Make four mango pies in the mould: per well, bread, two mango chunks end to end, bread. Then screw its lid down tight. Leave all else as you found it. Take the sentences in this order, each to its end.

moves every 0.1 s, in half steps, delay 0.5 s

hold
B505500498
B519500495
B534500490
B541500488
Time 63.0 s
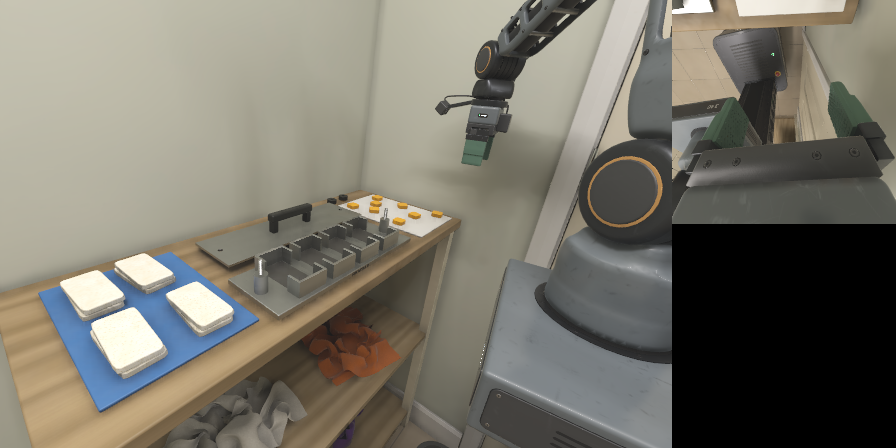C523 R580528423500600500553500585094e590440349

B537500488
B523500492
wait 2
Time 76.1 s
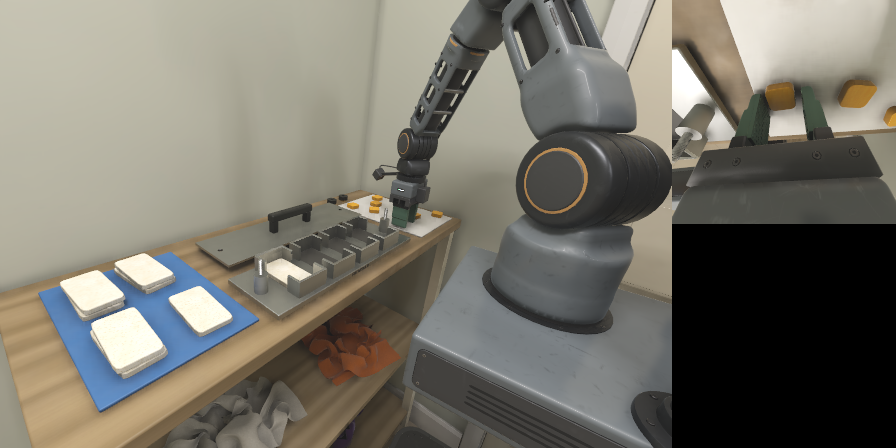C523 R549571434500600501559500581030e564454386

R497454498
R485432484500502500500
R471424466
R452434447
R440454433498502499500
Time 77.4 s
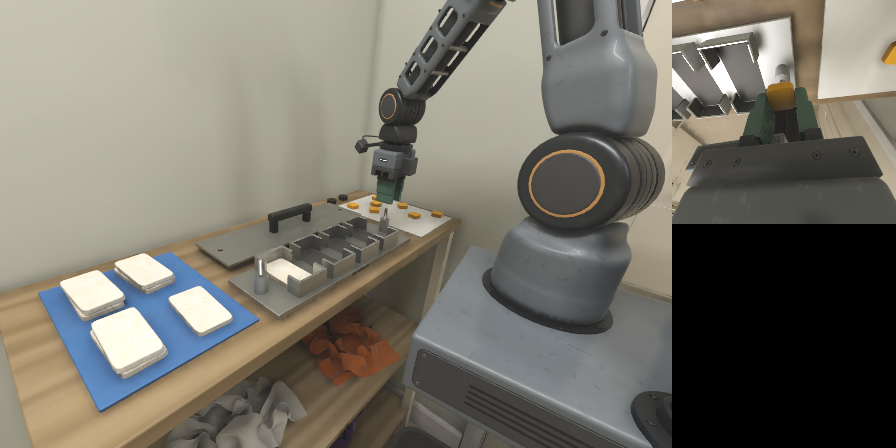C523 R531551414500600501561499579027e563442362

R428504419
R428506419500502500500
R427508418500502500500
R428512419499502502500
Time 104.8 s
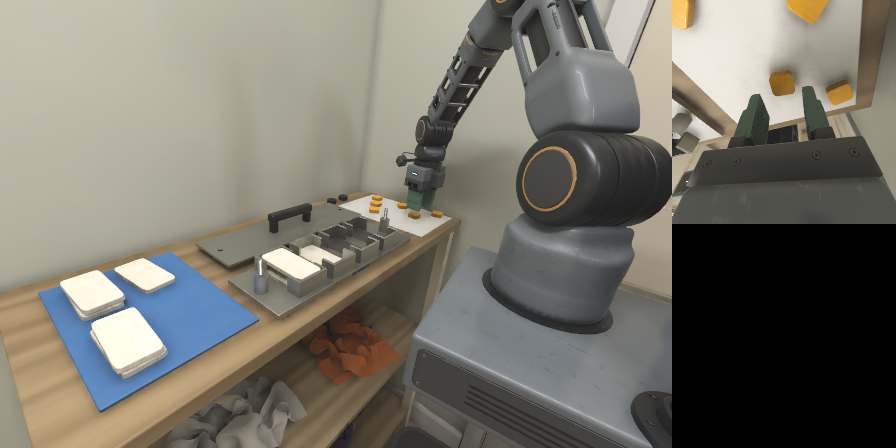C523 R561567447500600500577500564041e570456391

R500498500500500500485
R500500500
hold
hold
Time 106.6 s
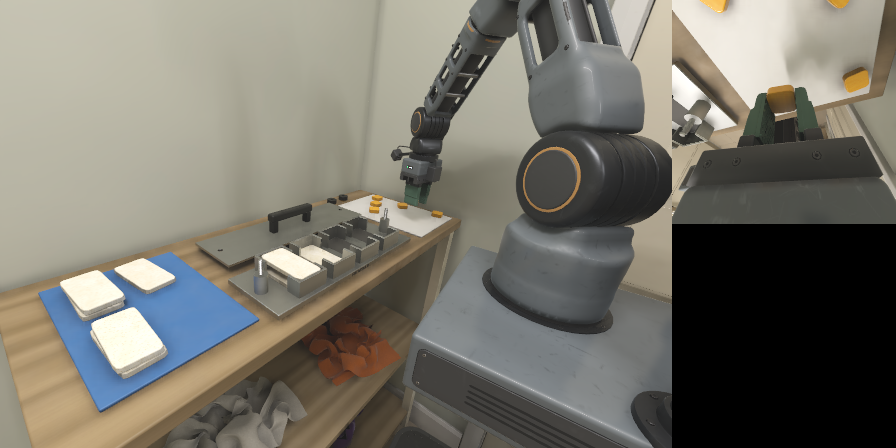C523 R553557438500600501575500566027e568449380

R424500415499494502500
R422500414499494502500
R421502416499494502500
R422502417
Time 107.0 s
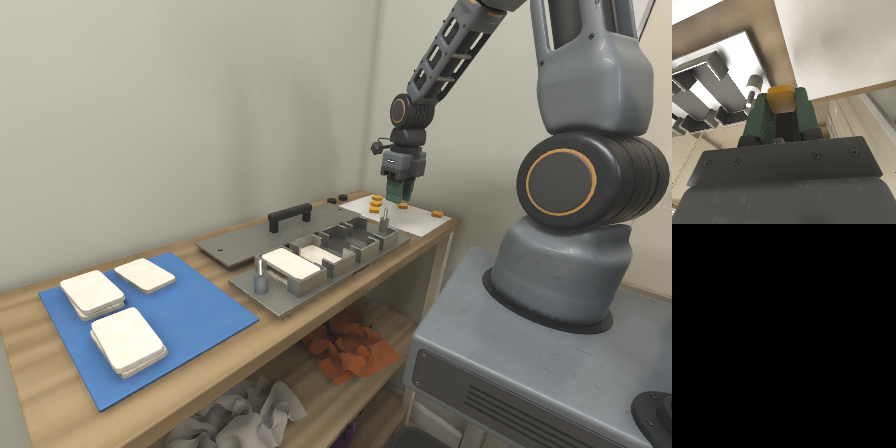C523 R538554421501600500572499569027e564444368

R424504415499496502500
R424508415499494502500
R426514419500494500500
R432520427498494499500
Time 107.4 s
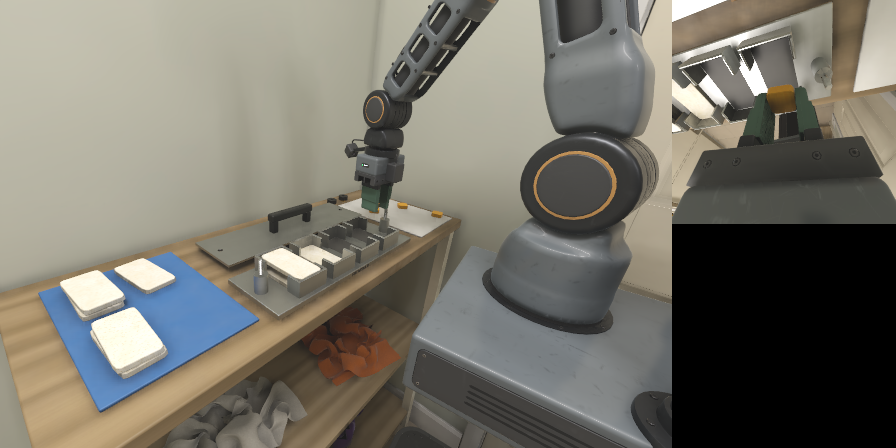C523 R522554404500600501569499572027e561443361

R449522444
R465520464499498502500
R483514482
hold
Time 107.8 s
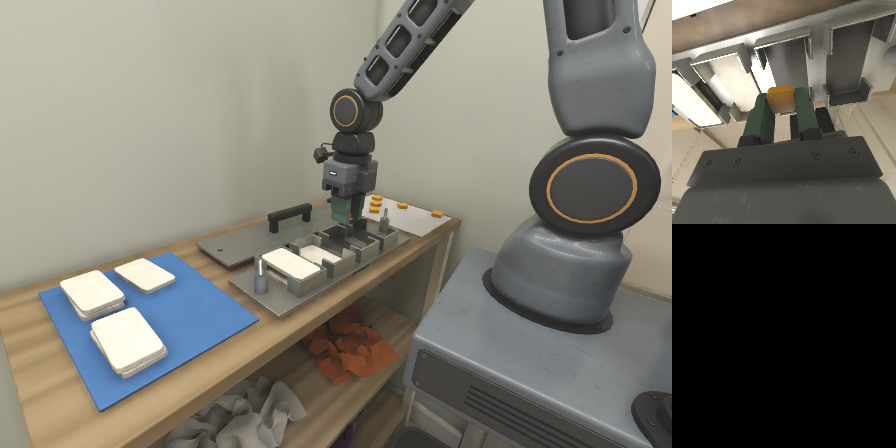C523 R506555386500600501567499575027e555443356

hold
R499500502
hold
hold
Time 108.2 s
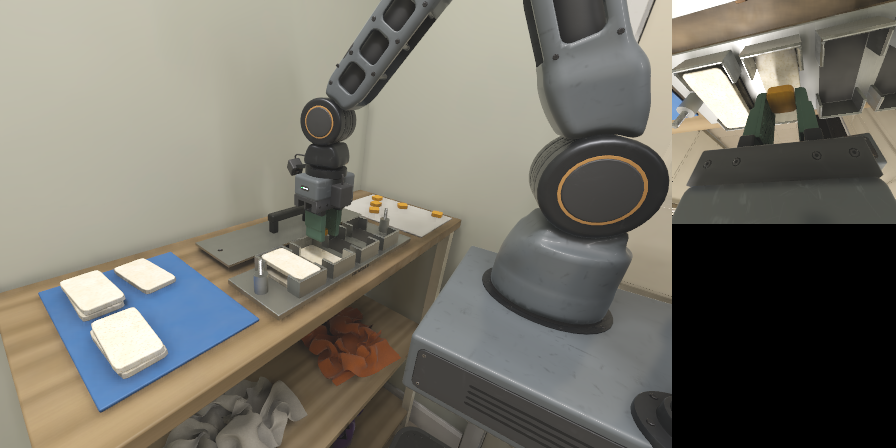C523 R499559378500600501565499576027e548445355

R500514500
R500528500
R500536500
R500534500
R500526500
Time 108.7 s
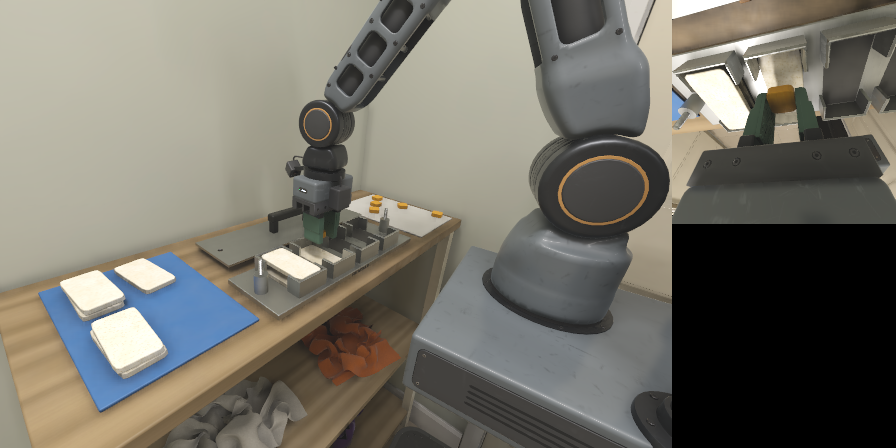C523 R498559378500600500565500576027e548445355

R500518500500498500509
R500510500
hold
hold
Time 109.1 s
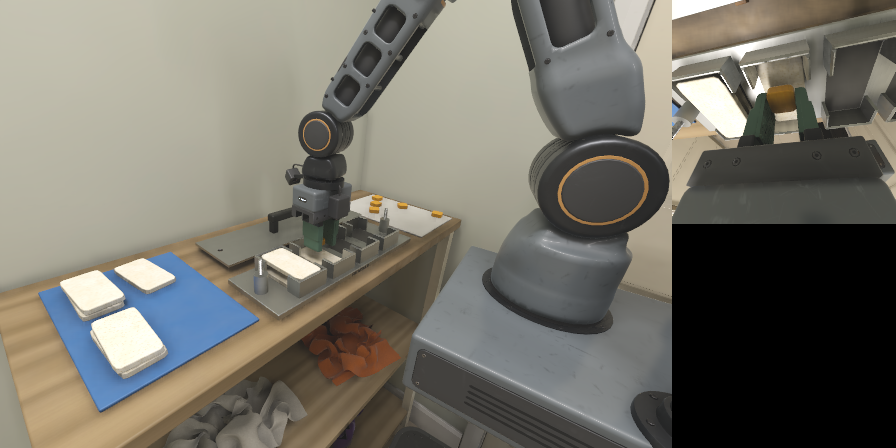C523 R498565378500600500565500576027e544448357

hold
hold
R500478500
R500454503
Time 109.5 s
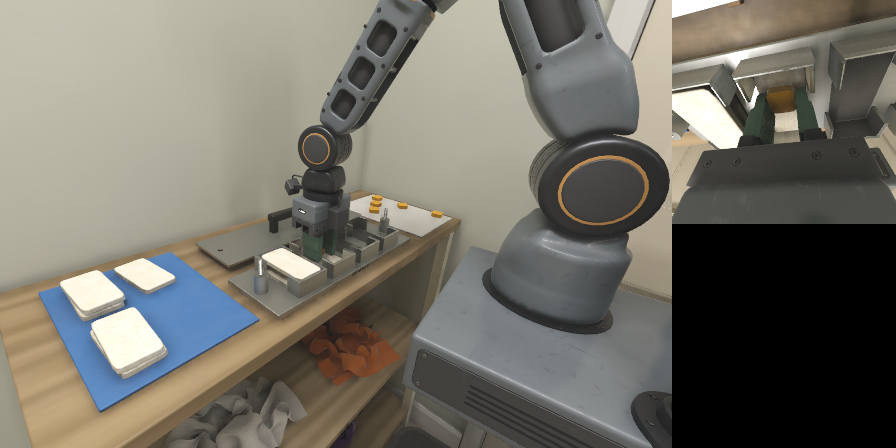C523 R498568378500600500564500576035e542449358

R508434519499494502500
R518430539499488502505
R529450564500484500500
R538476586501480498500
R544494598501478498500
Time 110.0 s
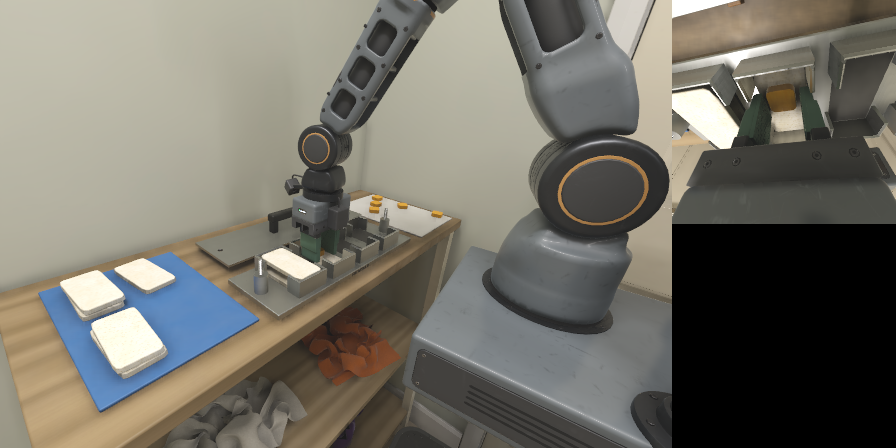C523 R498565378500600500564500577036e545447357

R545500599500478500500
R547502598500480500500
R545502596501480498500
R545502596501478498500
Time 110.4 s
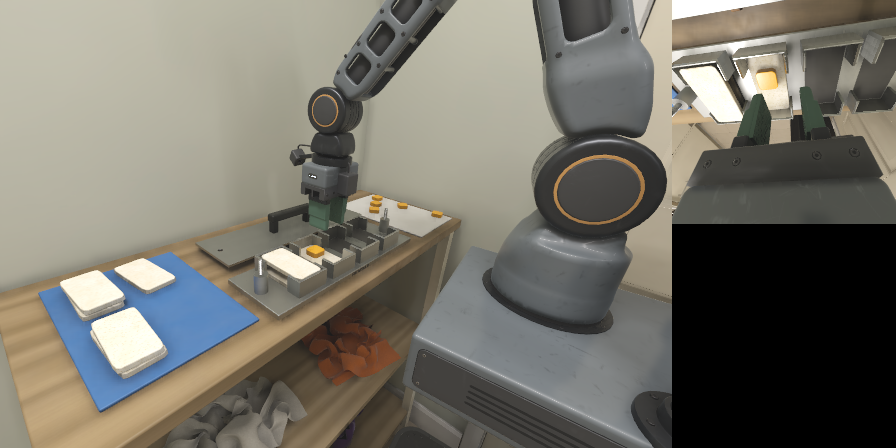C523 R503553388499600500557500582041e554444358

R544504598501478498500
R545504599501478498500
R545506599501478498500
R545508596502478501500
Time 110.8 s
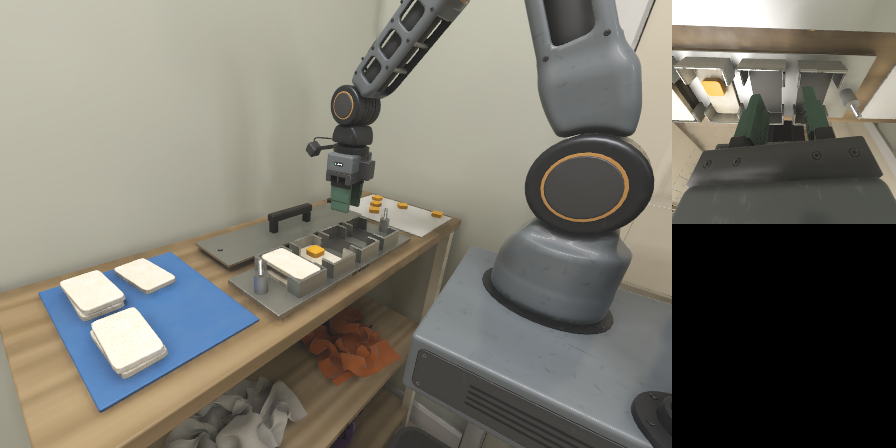C523 R512553408499600499544501590041e555446366

R544514595502480501500
R543520590501480498500
R537526580501482498500
R527528558501486498500
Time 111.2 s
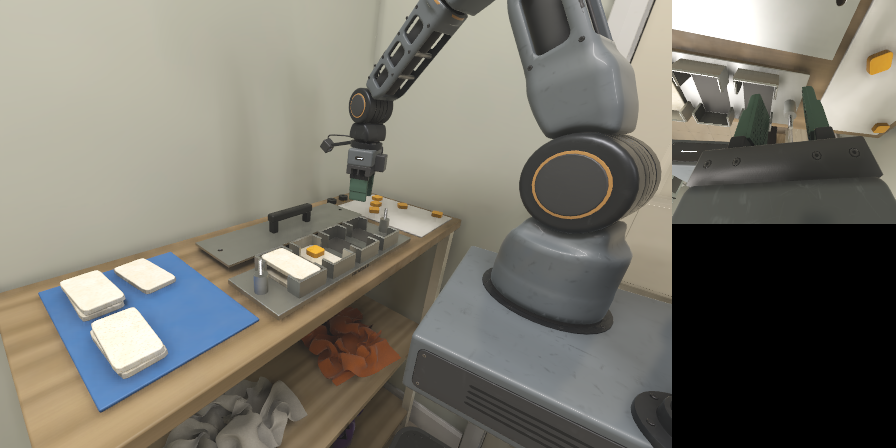C523 R521553428500600499529501596041e557450376

R517526538502490501500
R507516518
hold
R498500499501500498500
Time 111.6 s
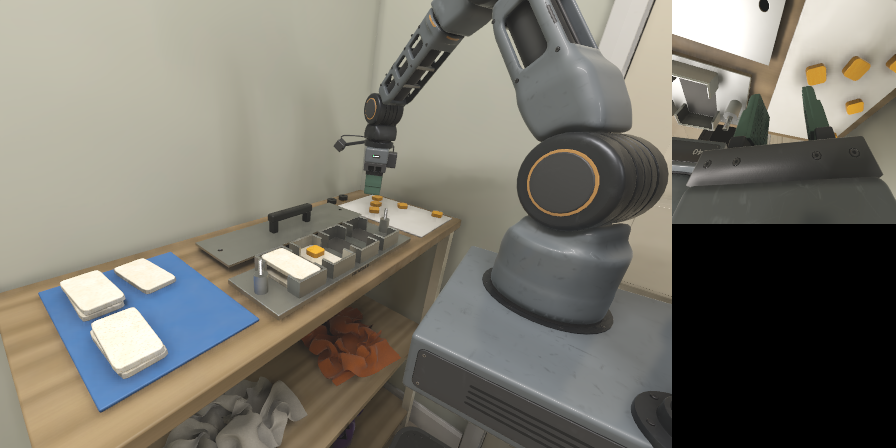C523 R530556448500600499514501599041e558457388

hold
hold
R498518499
R498536499
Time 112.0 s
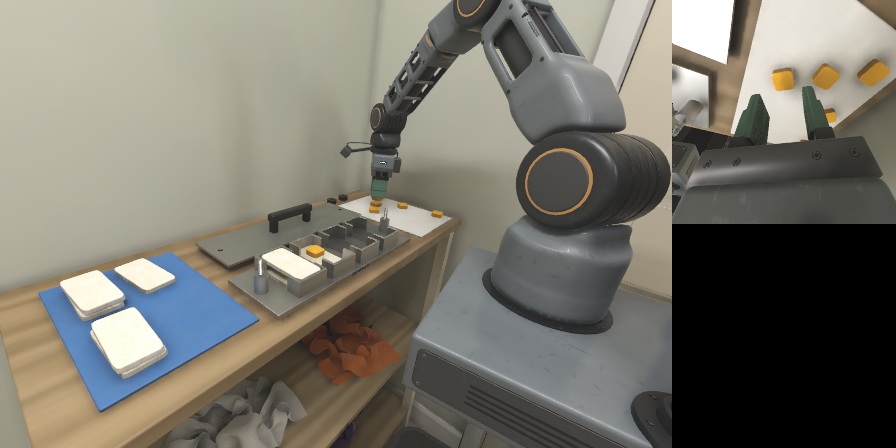C523 R534560455499600500509500600041e558460392

R500548497
R498546499
R498536499
R500524500
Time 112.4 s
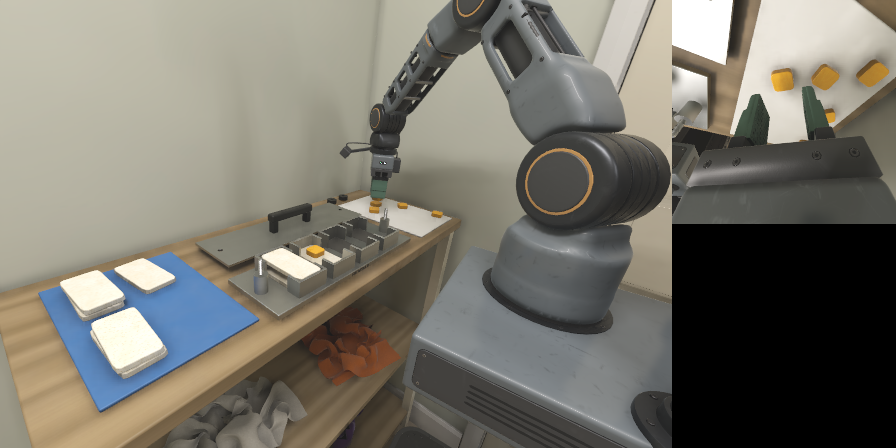C523 R533560455500600500508500600041e558460393

R500512500
hold
hold
R500500500500500500485
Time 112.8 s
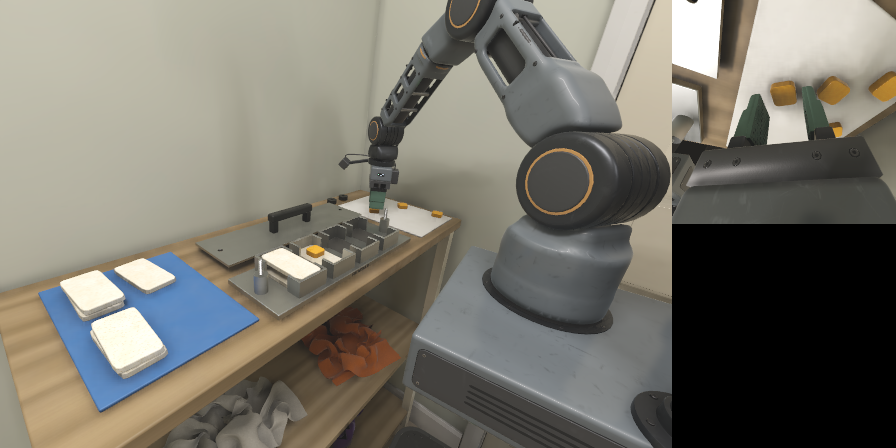C523 R533570454500600500508500600041e556464396

hold
hold
hold
hold
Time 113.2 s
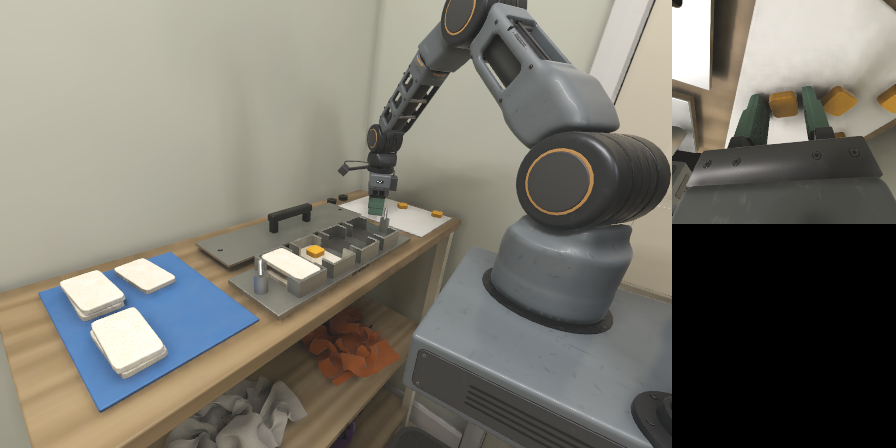C523 R533572454500600500508500600041e556465397

hold
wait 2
R498478496
R495454486500504500500
R484444458500512500500
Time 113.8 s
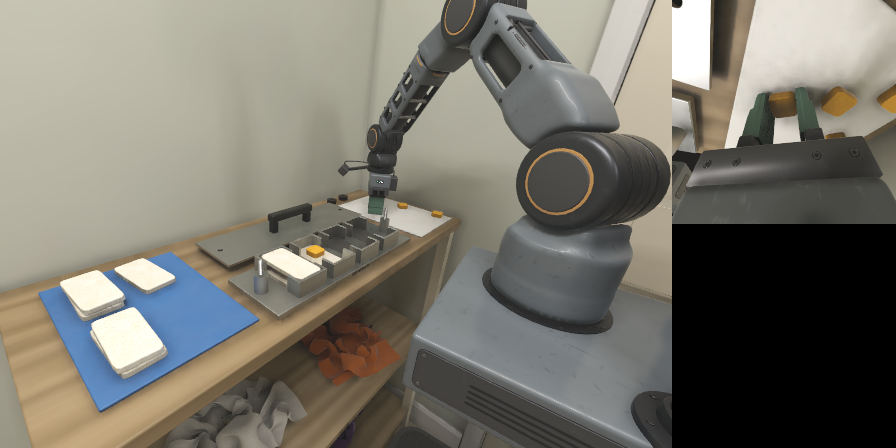C523 R533572454500600500508500600027e556465397

R472452427500518500500
R464464405500522500500
R461478398500522500500
R459488394497522500500
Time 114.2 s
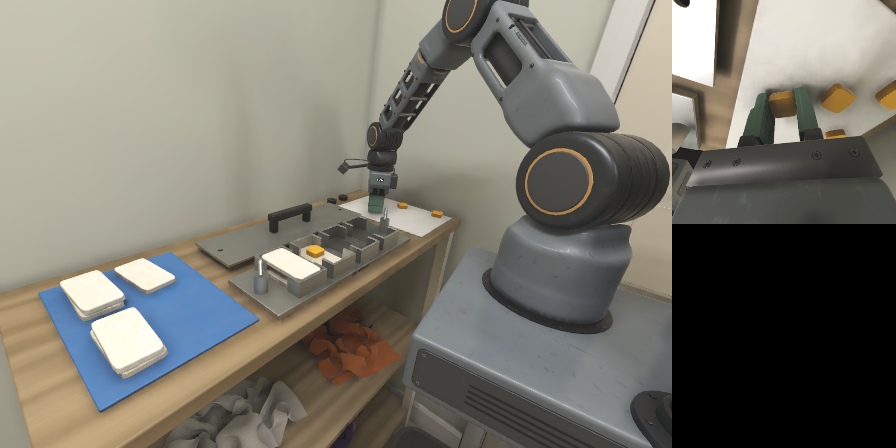C523 R533567453500600500510500600027e557462394

R459494394497524500500
R459496394500524500500
R459500394500524500500
R458500393499522502500
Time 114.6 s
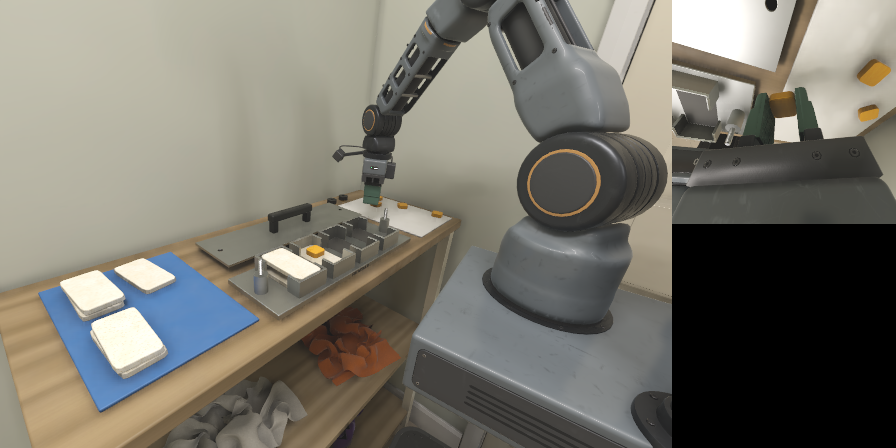C523 R526560435500600501524499597027e556453381

R458500393499522502500
R461500393497522500500
R461500393497524500500
R460500397498522499500
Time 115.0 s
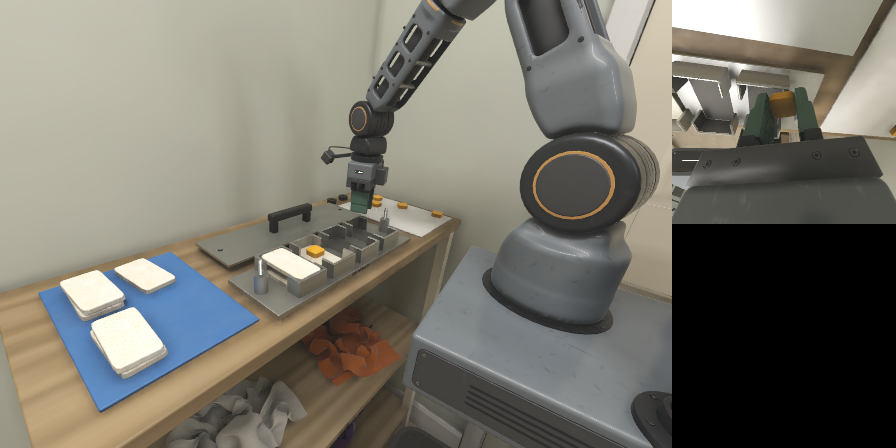C523 R518559413500600501540499592027e554447369

R464500405500520500500
R471502426499516502500
R480502450499512502500
R489500474
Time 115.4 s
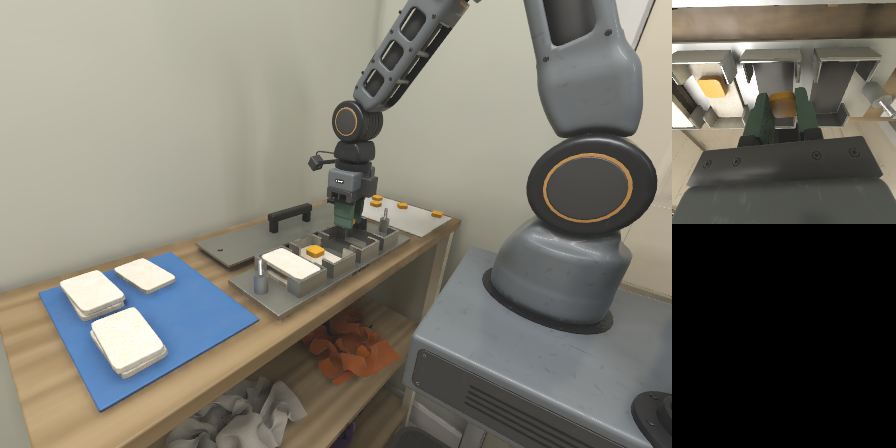C523 R509559391500600500555500584027e553444359

hold
hold
hold
hold
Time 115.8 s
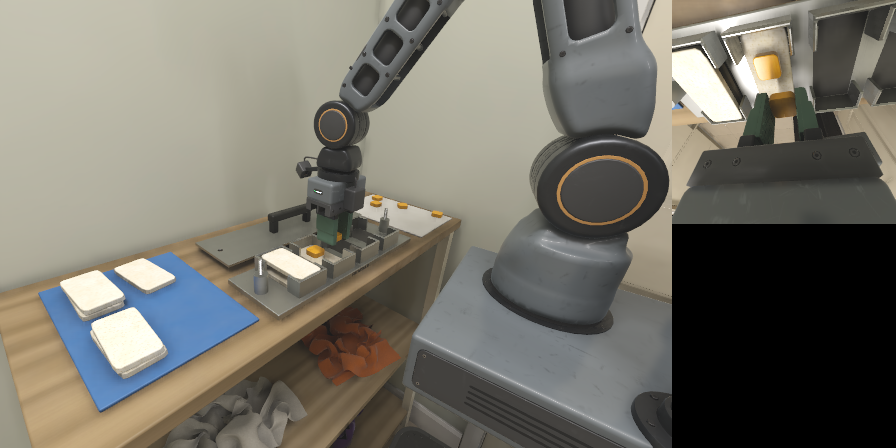C523 R503559375500600501564499577027e552444353

R500514500
R500530500
R500536500
R499534502
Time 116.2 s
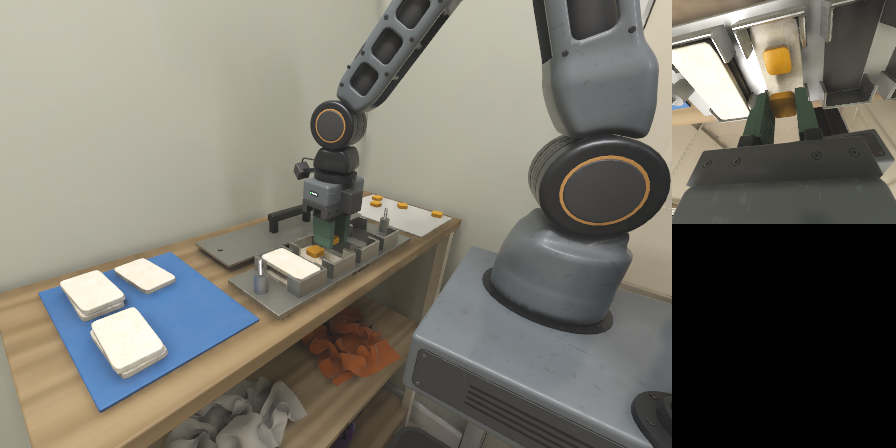C523 R503559374500600500565500576027e552444353

R502526501
R502518501500500500504
R500510500
hold
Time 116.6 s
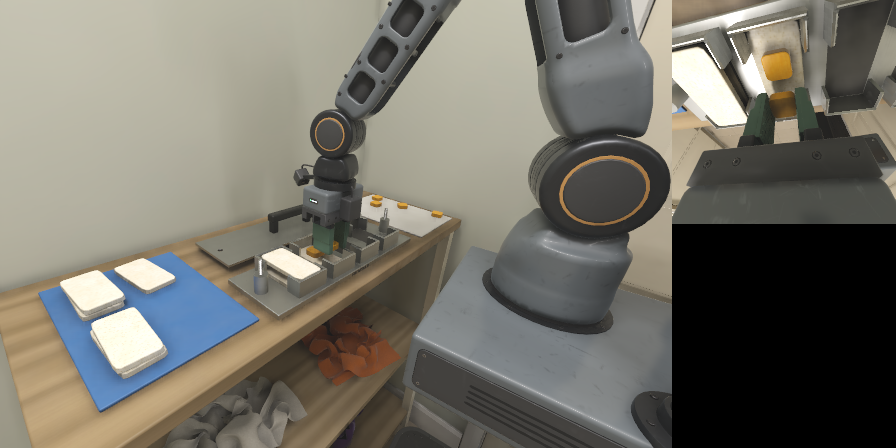C523 R503564374500600500565500576027e548445355

hold
R500500500
hold
hold
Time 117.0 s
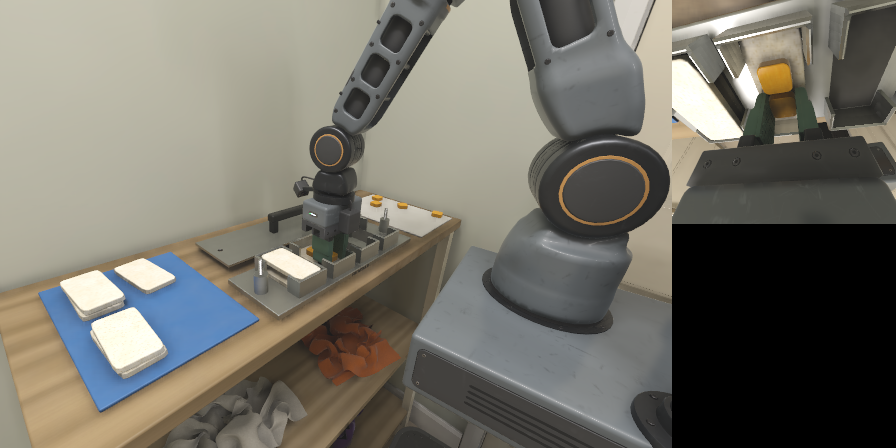C523 R503568374500600500565500576027e545447356

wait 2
R500476500
R498450499
R488424496
R470416493498498499530
R439434484
